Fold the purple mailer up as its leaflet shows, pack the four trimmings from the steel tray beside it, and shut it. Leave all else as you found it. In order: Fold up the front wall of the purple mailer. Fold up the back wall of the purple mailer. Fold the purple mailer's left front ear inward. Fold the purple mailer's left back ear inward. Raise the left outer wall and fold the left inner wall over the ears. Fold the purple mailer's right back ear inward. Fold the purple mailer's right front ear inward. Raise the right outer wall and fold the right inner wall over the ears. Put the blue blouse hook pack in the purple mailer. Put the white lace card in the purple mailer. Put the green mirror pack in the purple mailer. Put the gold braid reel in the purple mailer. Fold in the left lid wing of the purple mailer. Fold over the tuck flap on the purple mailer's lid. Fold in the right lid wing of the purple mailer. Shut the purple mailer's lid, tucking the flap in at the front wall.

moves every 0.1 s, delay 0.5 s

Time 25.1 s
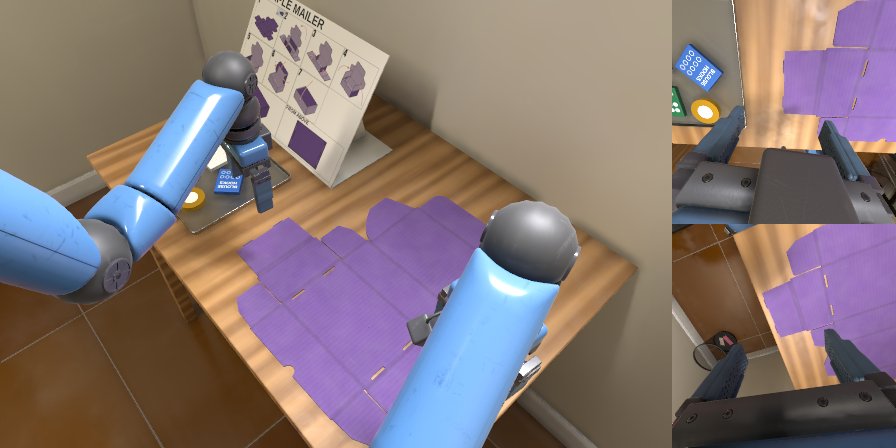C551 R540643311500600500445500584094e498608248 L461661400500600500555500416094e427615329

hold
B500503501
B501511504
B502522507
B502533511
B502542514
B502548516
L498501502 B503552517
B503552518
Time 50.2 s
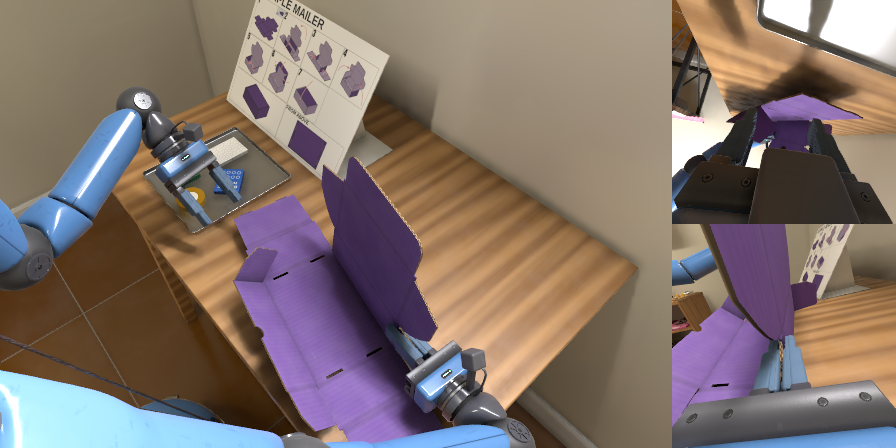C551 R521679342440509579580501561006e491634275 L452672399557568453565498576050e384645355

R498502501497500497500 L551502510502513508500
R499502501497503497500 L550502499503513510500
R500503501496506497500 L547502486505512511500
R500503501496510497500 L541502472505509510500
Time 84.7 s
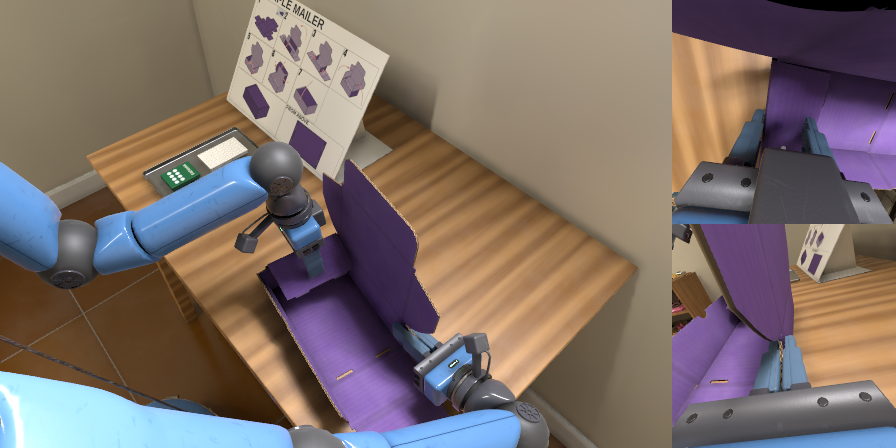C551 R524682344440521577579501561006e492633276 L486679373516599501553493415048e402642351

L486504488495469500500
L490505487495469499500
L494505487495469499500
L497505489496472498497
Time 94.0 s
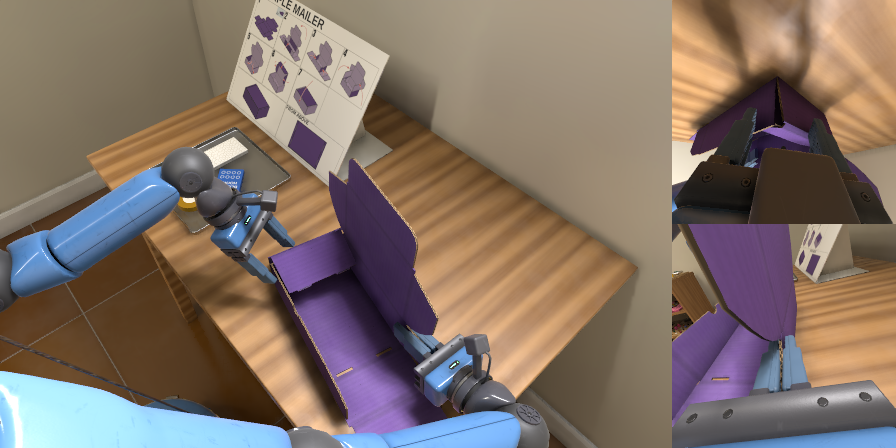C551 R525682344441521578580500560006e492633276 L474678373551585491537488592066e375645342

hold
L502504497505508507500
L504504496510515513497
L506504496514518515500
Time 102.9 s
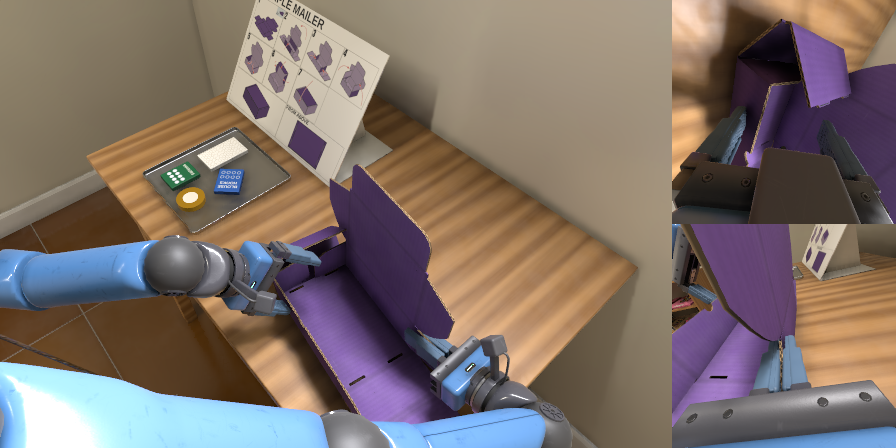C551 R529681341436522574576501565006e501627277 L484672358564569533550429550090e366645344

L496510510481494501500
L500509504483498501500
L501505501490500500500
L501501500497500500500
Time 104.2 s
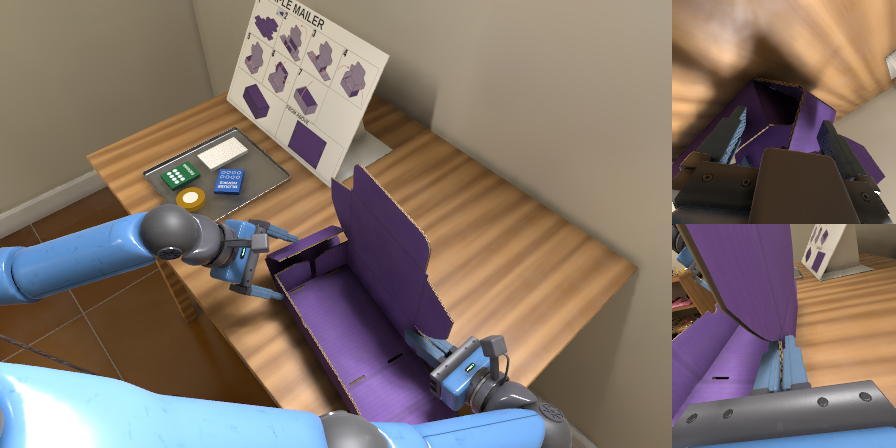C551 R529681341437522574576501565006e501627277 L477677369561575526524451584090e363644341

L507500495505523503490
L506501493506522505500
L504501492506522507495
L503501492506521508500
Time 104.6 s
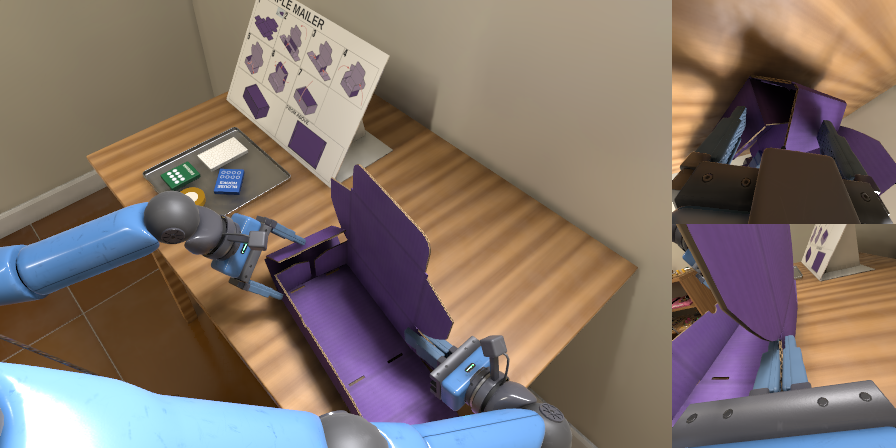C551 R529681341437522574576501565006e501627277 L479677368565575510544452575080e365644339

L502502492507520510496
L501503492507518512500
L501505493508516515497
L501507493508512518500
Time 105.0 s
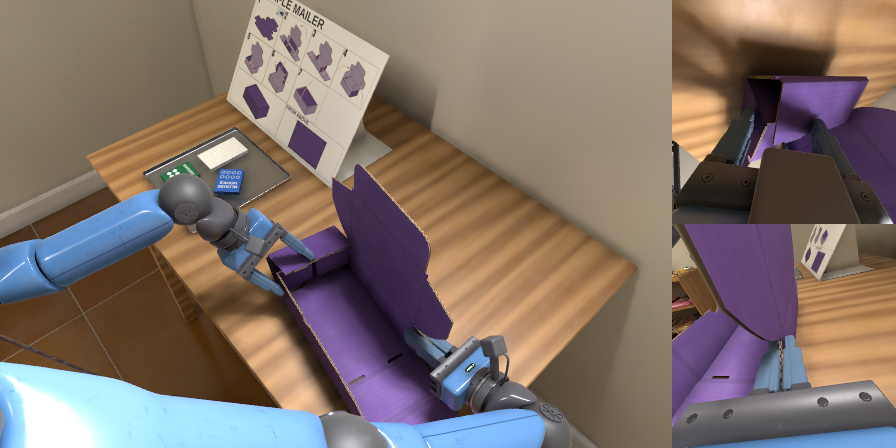C551 R529681341437522574576501565006e501627277 L481677366560580494570451552065e372645341

L501510493508508519500
L501511493505505513500
hold
hold
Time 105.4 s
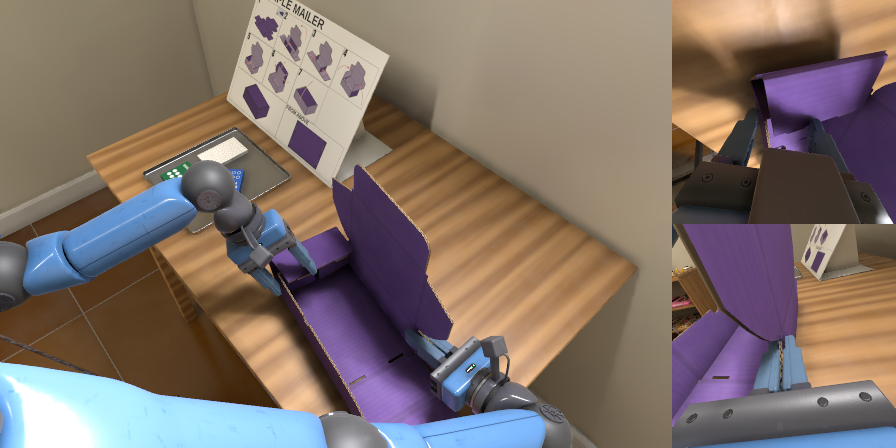C551 R529681341437522574576500564006e501627277 L481678363539592492590463524059e383645345

hold
hold
hold
hold
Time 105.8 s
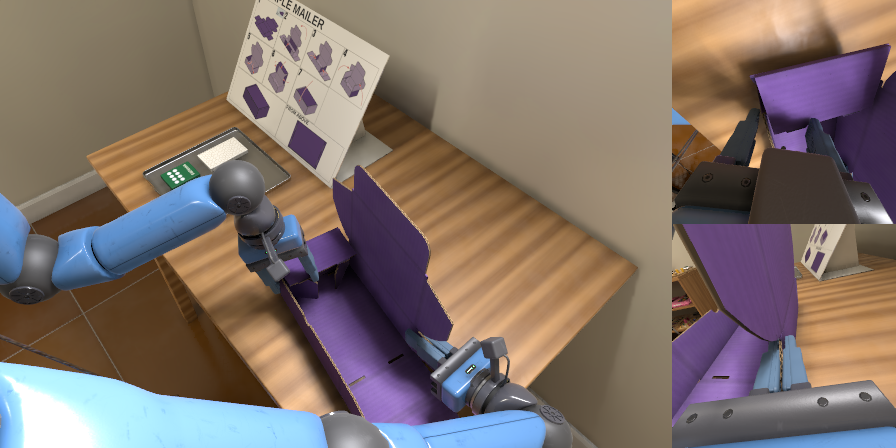C551 R529681341437522575576500565006e501627277 L482678362528596498595473518059e391644346

hold
hold
hold
hold
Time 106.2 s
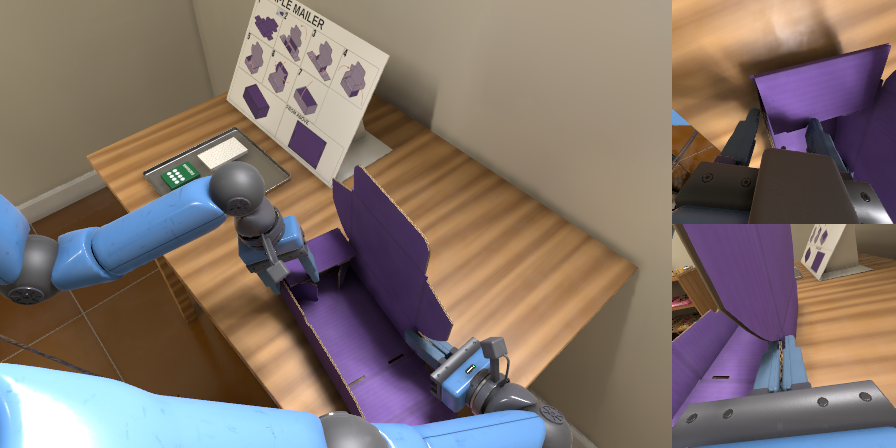C551 R529681341437522575576500565006e501627277 L482678362528596498594473518059e391645346

L499509496497502501535
L499504496498503487500
L499497497498503473500
L500490502498496469500
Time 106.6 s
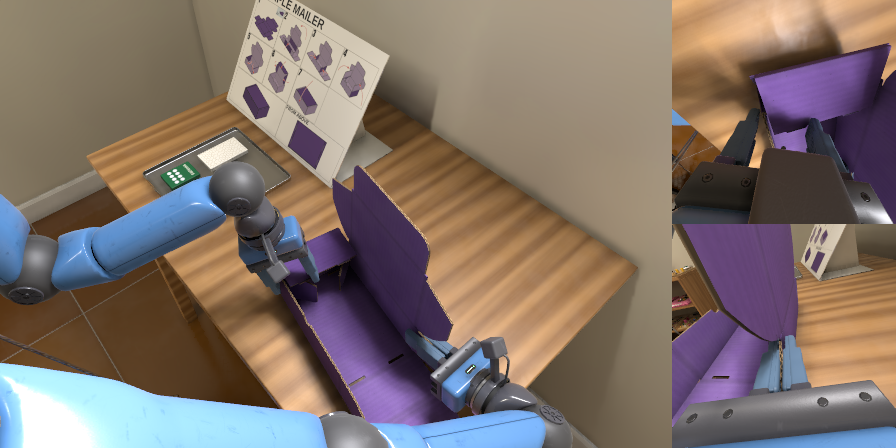C551 R529681341437522575576500565006e501627277 L482678362528596498594473518059e391645346

L500486508497486472500
L499490513496475482500
L499495516495466491500
L496498516492462497500
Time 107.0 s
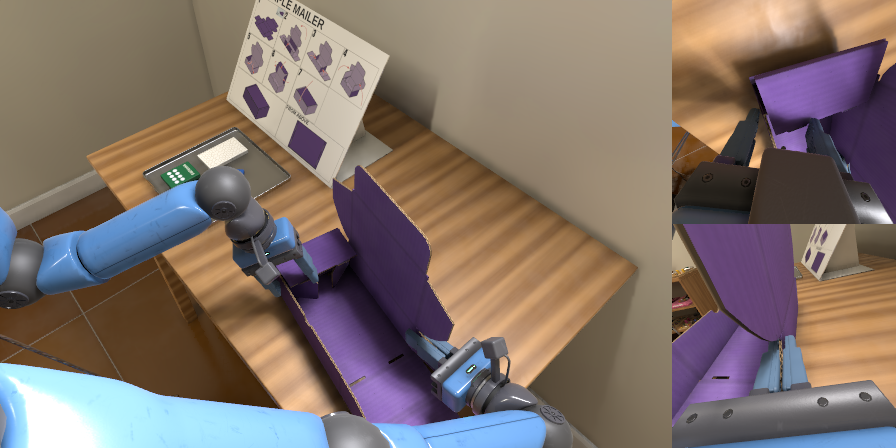C551 R529681341437521574576501565006e501627277 L482678361548588496587453516066e378646343

L490502515486459501500
R498500499500498500500 L485506514478460505500
L485511513469466507500
L488515510463475507500
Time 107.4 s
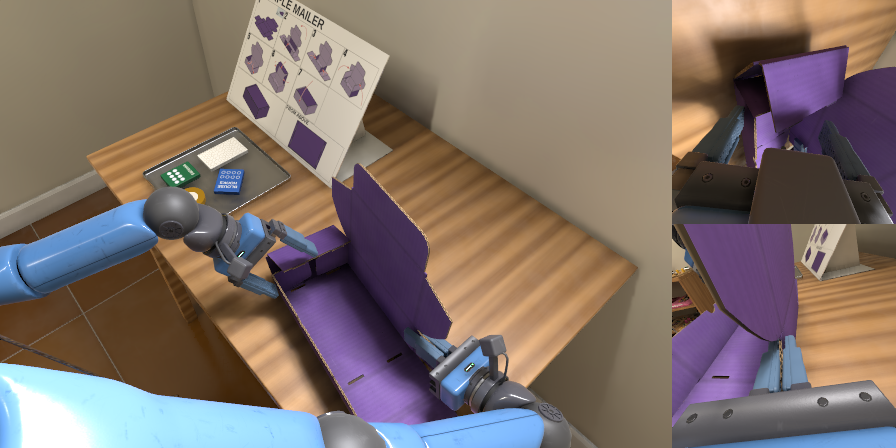C551 R529681341437522574576501565006e500627277 L481673367569571515559433546094e364644340

R499499499 L492516504462484506500
L496512500469491505500
L499505500484497502500
L500501500495500501500
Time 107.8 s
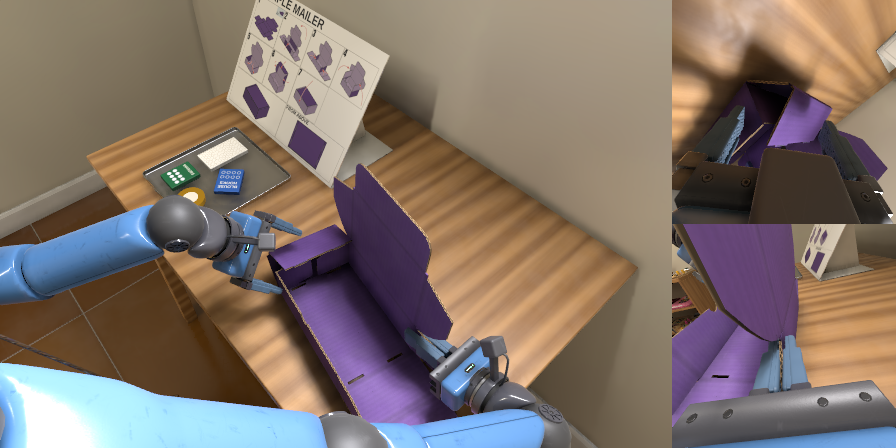C551 R529681341437521575577501564006e500627277 L476676373551582524523460589094e369645341

hold
L500499499500500500500
L502499500500504500500
L506500501500513500500
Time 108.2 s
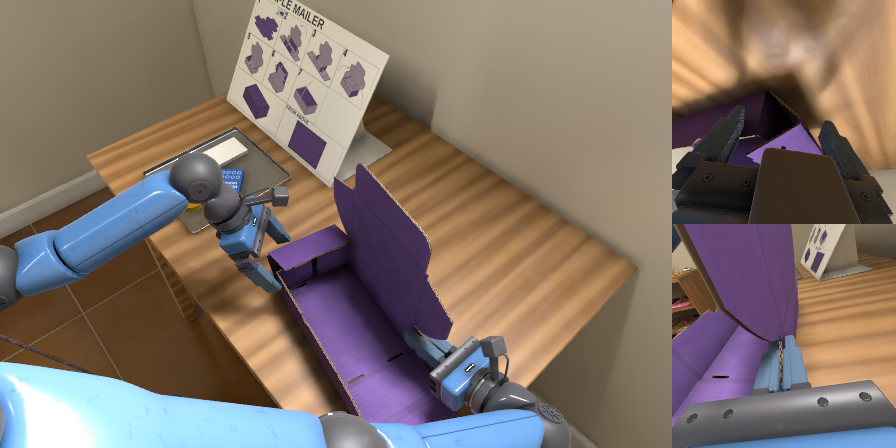C551 R529681342437521575577501564006e500627277 L473681374544590494509502600094e377645343

L509500501500521500500
L510500500500525500500
L511499498501526499500
L512501496501525497500
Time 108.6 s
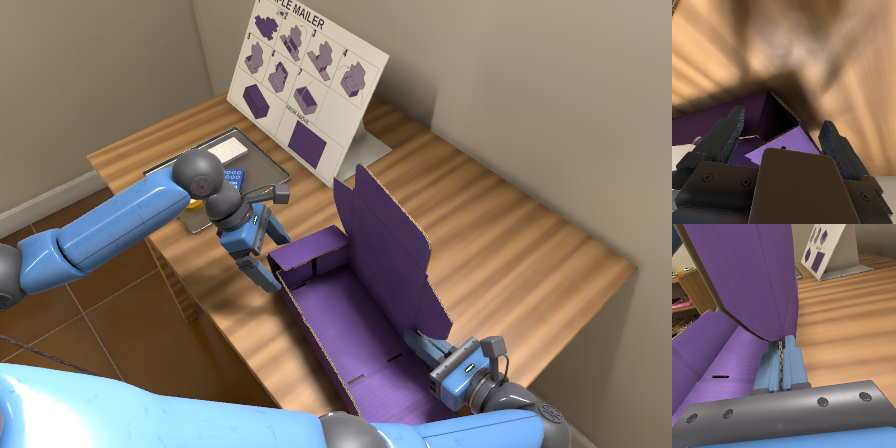C551 R529681341437522574576501565006e500627277 L474681373543590491514503599094e378645343

L512503495501523497500
L510504495502520498500
L509503496503516497500
L505498498504510496500
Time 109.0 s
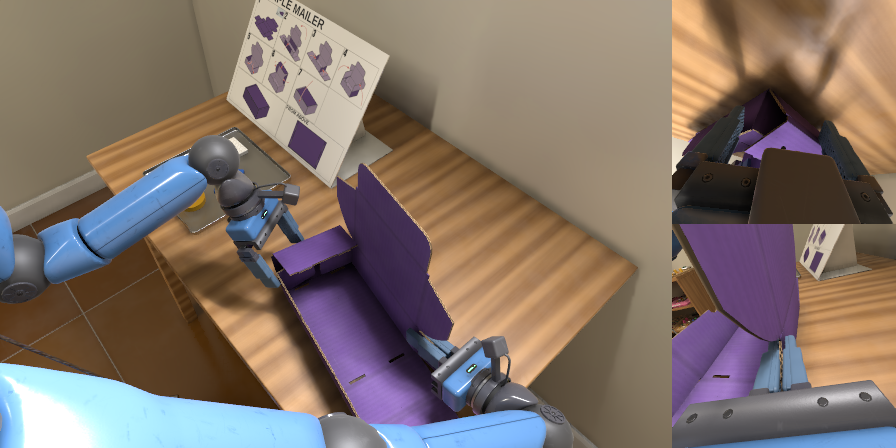C551 R530681341438523575577500564006e500627277 L477680374539590480544501590094e386645348

L502497498504506496500
hold
hold
L501499500
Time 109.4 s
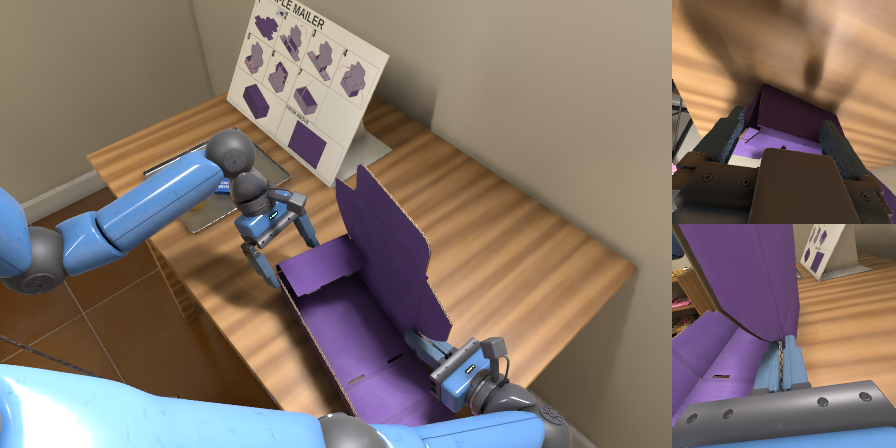C551 R529681341437521575577501564006e501627277 L481680372537589473568494574094e391644350

hold
L501498500501501498500
L501497499505502494500
L501495498507505492500
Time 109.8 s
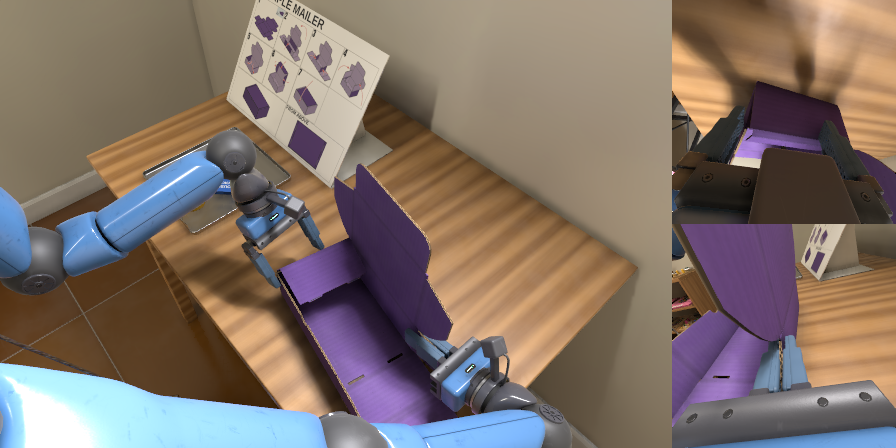C551 R529681341437522574576501565006e501627277 L481679372539589475571489570094e390644350

L502496497507508494500
L503497498508509497500
L503498498510508502500
L503500498512506508500
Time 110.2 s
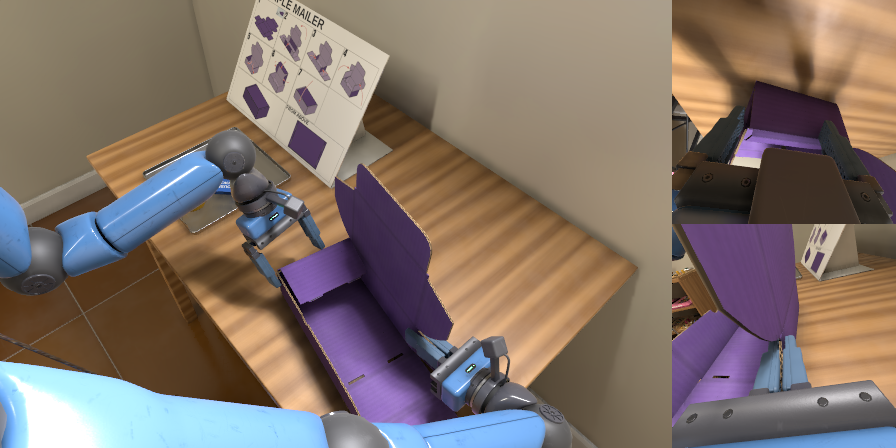C551 R529681341437521574576501565006e501627277 L482679372543588478571482568094e388645349

L502502498513503512500
L502503499513500514500
L501504499511499514500
L501505499507499510500
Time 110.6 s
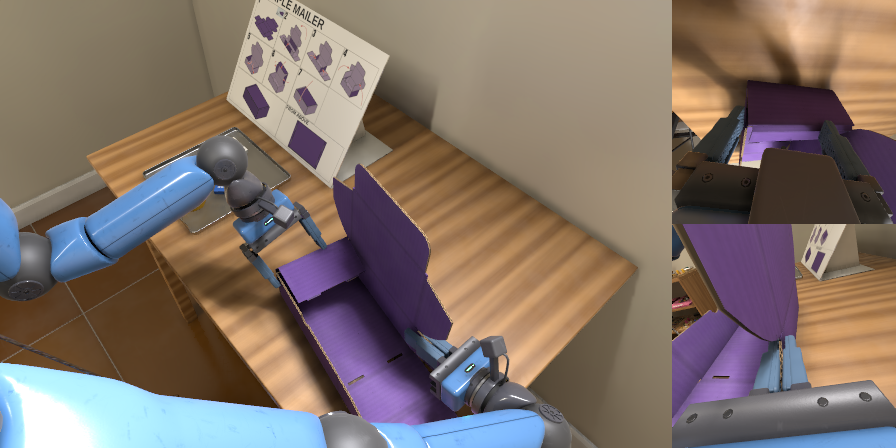C551 R529681341437522574576501565006e501627277 L483677371541590485579473555094e388645348

L501505500503499505500
hold
hold
L501505499500505502500
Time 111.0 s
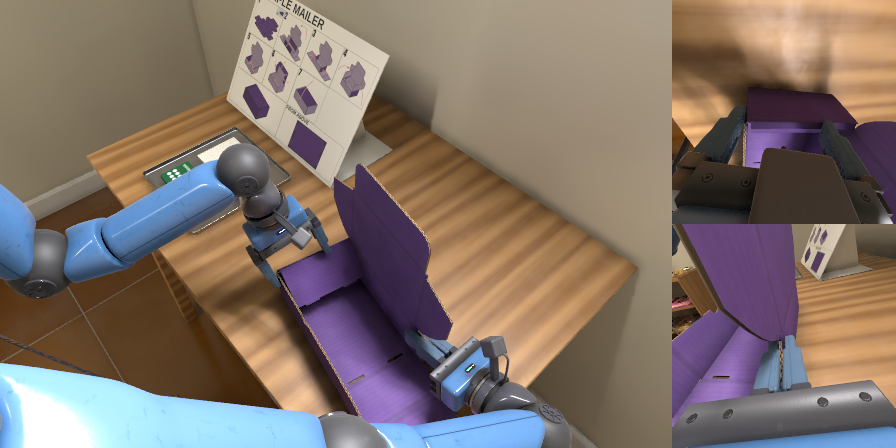C551 R529681341437522575577501564006e500627277 L483678370525597501584478550094e395644348

L502505496502510502500
L502505495502511501500
L502506495501511501500
L501508495500510503500
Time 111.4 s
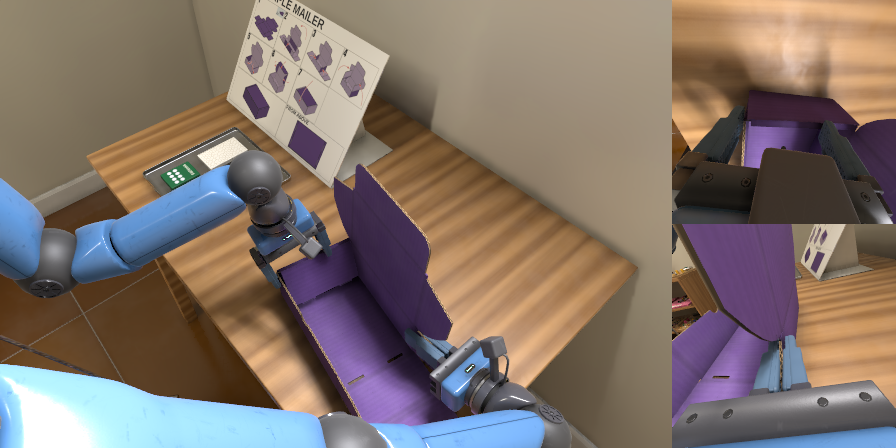C551 R529681341437522575577501564006e500627277 L483678370522598504584479550094e397643348

L501510495498509505500
L502511496497508507500
L502509498497507507500
L501509497497507507500
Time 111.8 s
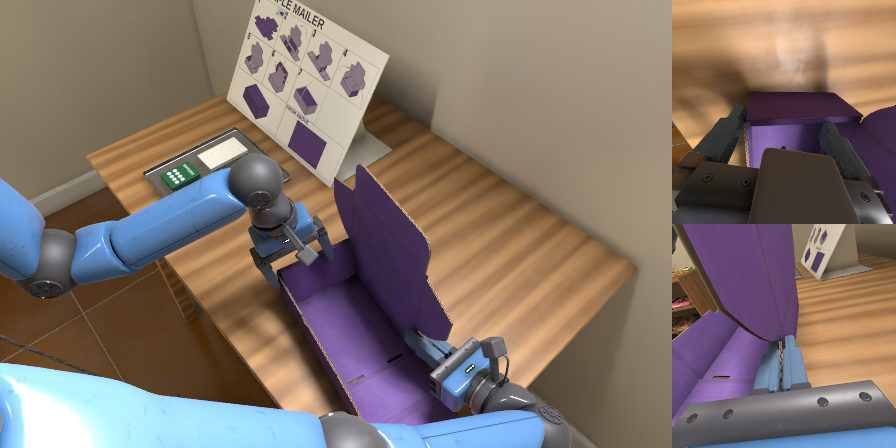C551 R529681341437522575577501564006e501627277 L484678369522597505590478537094e397643348

L500509497498506507500
L500505498499503505500
L500502500
hold
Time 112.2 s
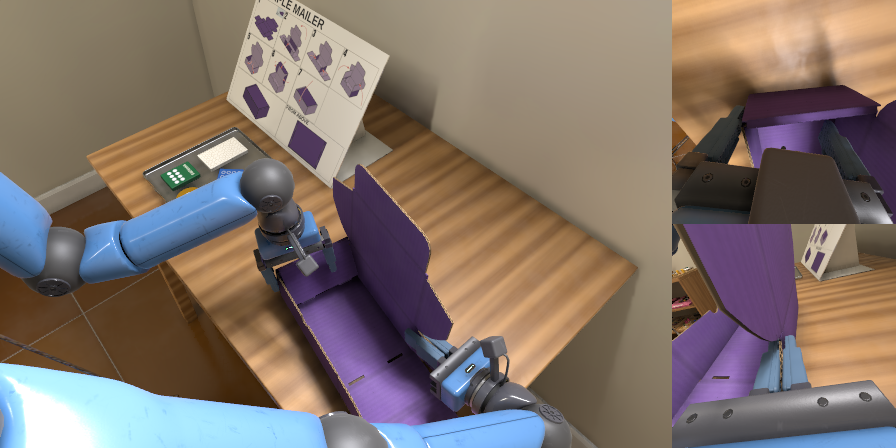C551 R529681341437522574576501565006e501627277 L485682367513599501596487527094e401642349

hold
L498503505505514499500
L495505510510528497486
L496506513510535496500
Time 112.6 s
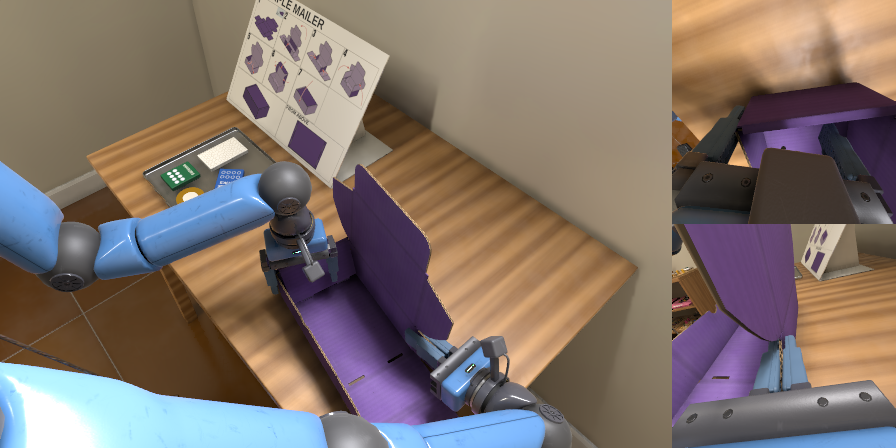C551 R529681341437522574576501565006e501627277 L485684366506600498598494521094e405641350

L499507514508539497470
L504507511507540500500
L508507508506539503460
L511509504504537505469
L512510500502534505482
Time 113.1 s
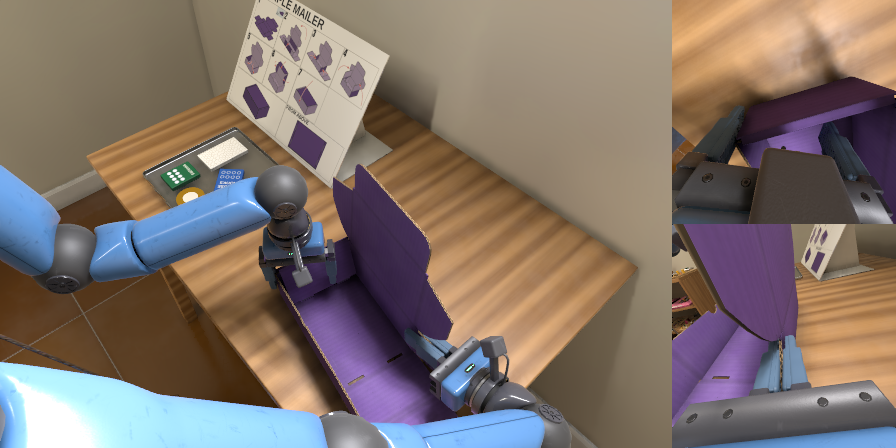C551 R528681341436521574576501565006e501627277 L483685369510599505599490493094e400643349

L510509497502526505500
L507507495501517504500
L504503497500509502500
L501501499500503500500
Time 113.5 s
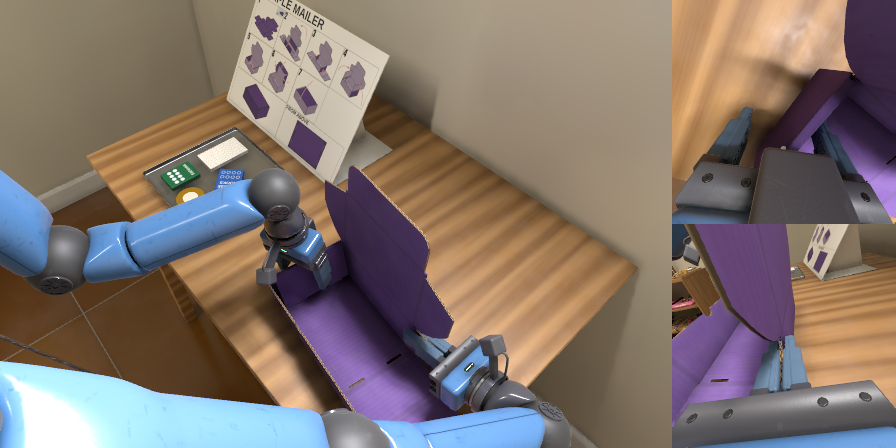C551 R528681341436522573575501566006e501627278 L486689374513599507577494436061e403642350

hold
hold
L492498499500496500497
L485497499500493500460
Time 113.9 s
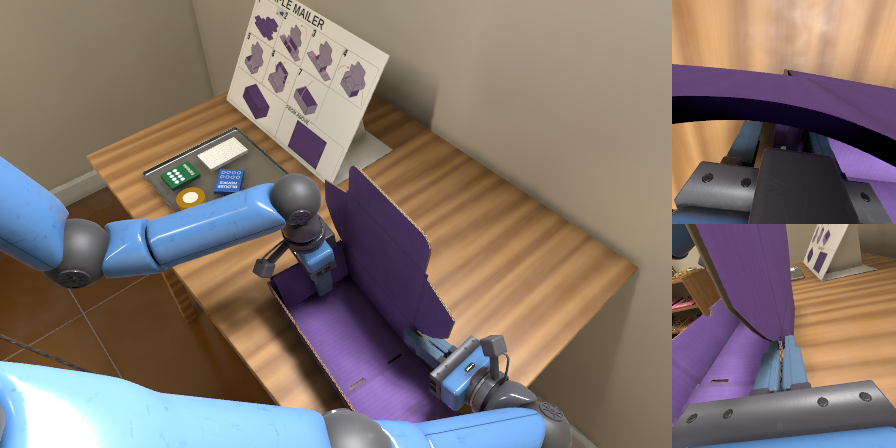C551 R528681341436521574575501566006e501626278 L490692372509599505551500414050e408640351

L489497500500496500460
L496496500500499500460
L498497501500500501469
L499497501
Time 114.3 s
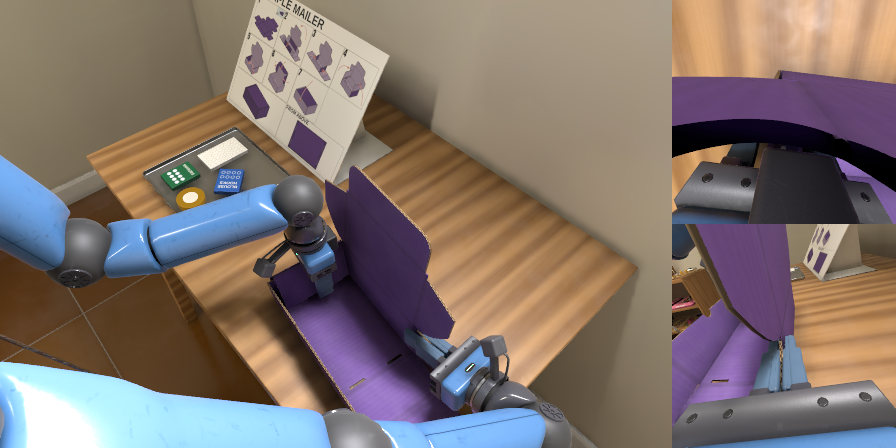C551 R528681341436521574575501566006e501626278 L490692372509599505550500414050e406641350

hold
hold
hold
L500497500499501499500
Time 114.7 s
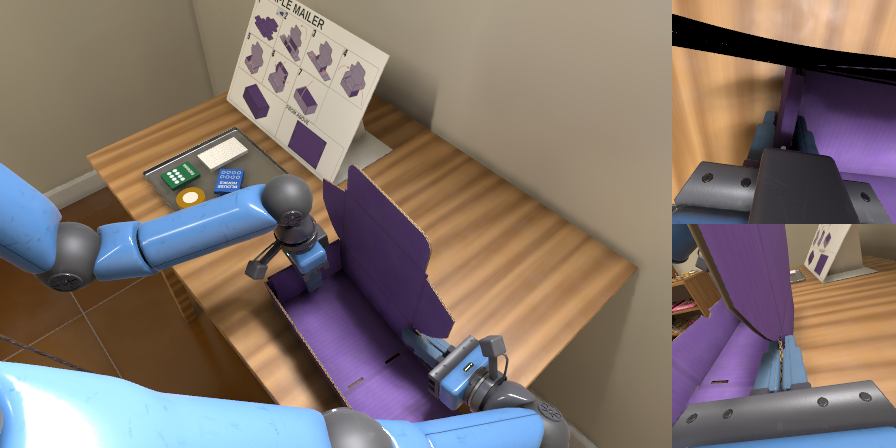C551 R528681341435520574575502566006e502626278 L486691372509599505555500417013e404642350

hold
L500498500
hold
hold
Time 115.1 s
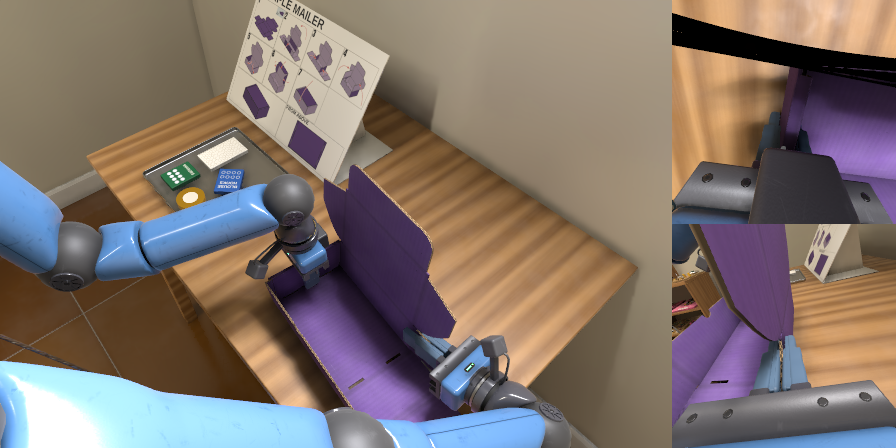C551 R528681341435519573575502566006e502626278 L486691372508599507556501417012e404641350

L500502499499501499508
L500505499
L499506500
L499506500
L498507500
L498508500
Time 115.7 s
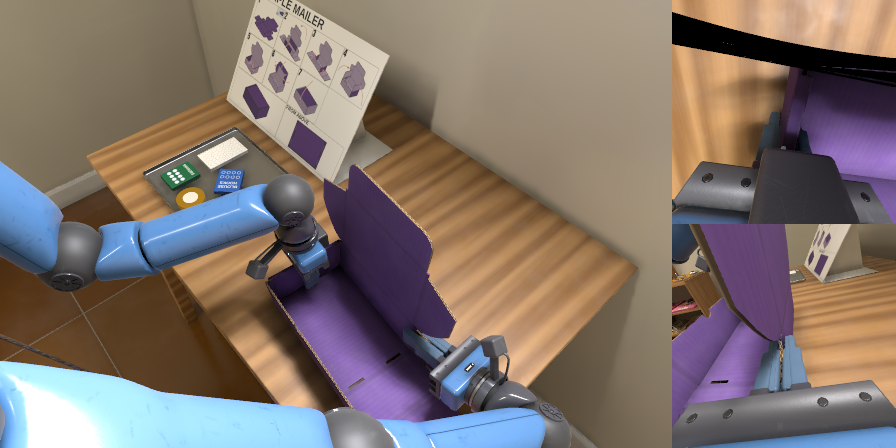C551 R528681341435520573575502566006e502626278 L486691372508599506556501417012e404642350

L498506500
L498503500500501500510
L498502500500501500505
L500497501501500500505
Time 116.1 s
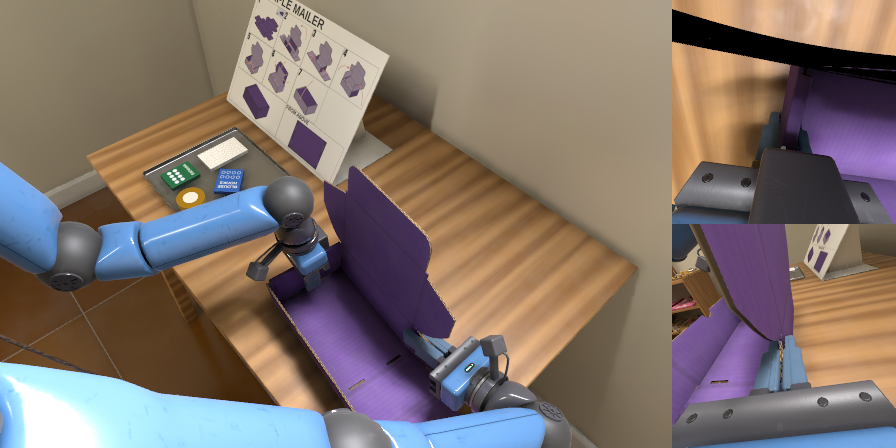C551 R528681341435521573575502566006e501626278 L486692372509599505555500417013e404641350

L500485500502500499500
L500471500502500497500
L500461500502500496500
L500458501502500496500
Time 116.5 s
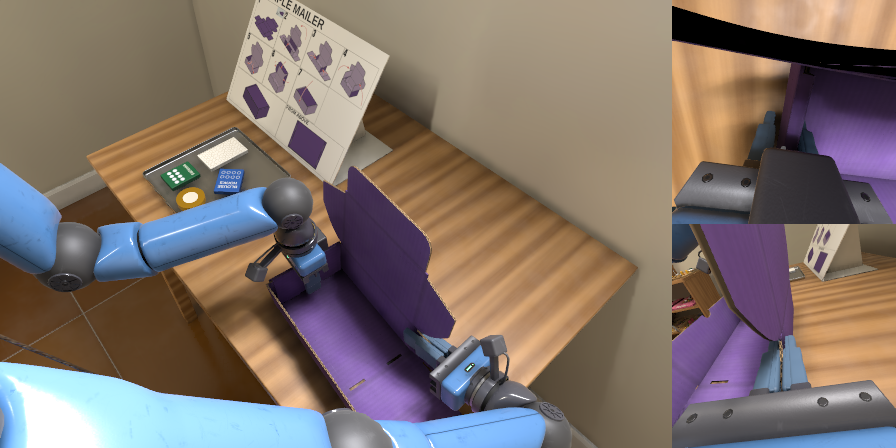C551 R528681341435521573575501566006e501626278 L486693372509599505555499416023e403642350

L498467503502500498500
L496480506
L495492508
L495501508
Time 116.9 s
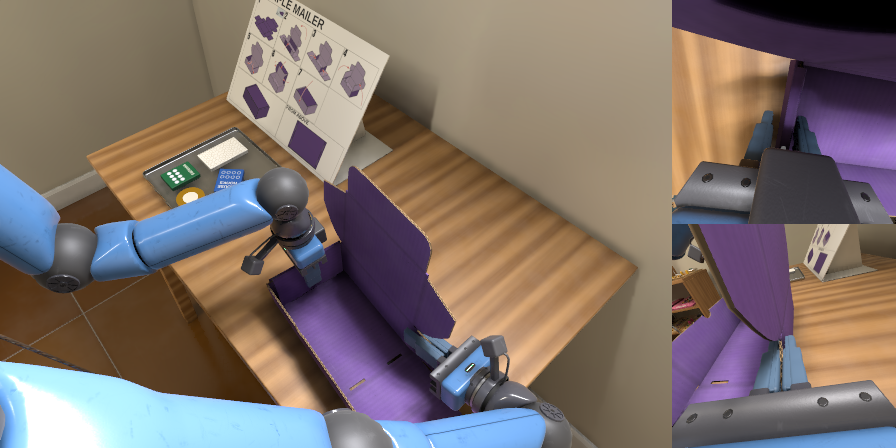C551 R528681341436521574575501566006e501626278 L486682372513599508555500417028e403642349

L496507505
L498511502
L498514500
L498518501
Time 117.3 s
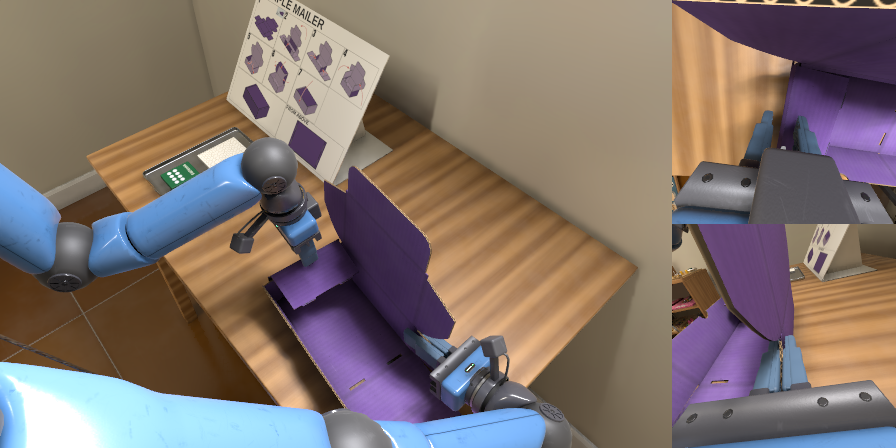C551 R528681341436521574575501566006e501626278 L485672374515598510555500417028e403642350

L498522501
L497525501
L497526501
hold
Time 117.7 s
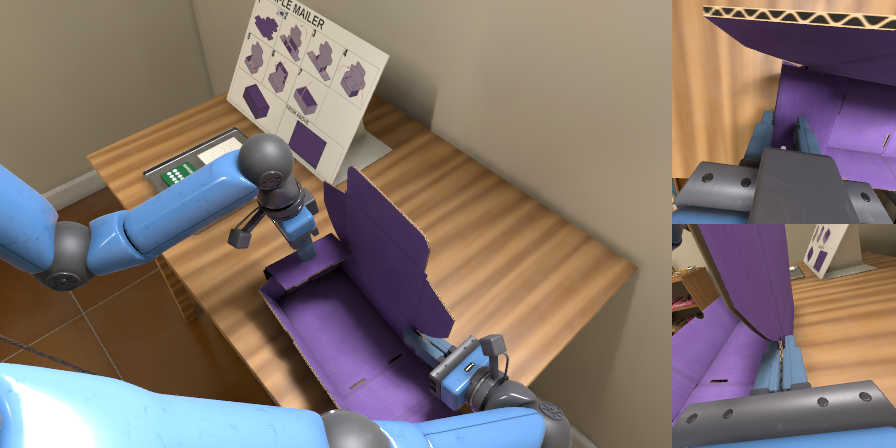C551 R528681341436522573575501566006e501626278 L484673376516598509555499417028e402642350

hold
hold
hold
L497526503
